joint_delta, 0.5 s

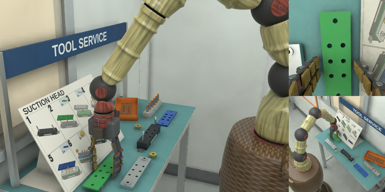R joints -25 23 38 85 0 33 -71, 542 244 32, -1 0 -100, 99 12 -1, 70. Torso joints 251. Base. Camera 45 985 605, 41 -85 -34, -90 -44 3

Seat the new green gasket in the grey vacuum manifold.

R500500500499500501500476 B500500500
